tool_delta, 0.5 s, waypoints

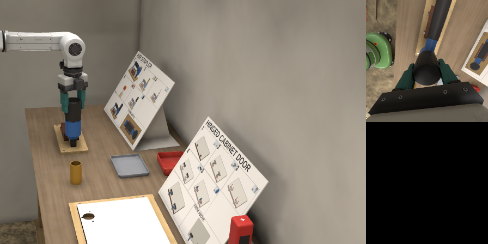R -343 738 1796, 0 100 0, 71 0 70, 58. Base. Camera 909, 3 39 92, 100 -7 0

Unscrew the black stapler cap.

R500500499499499372490 B500500500
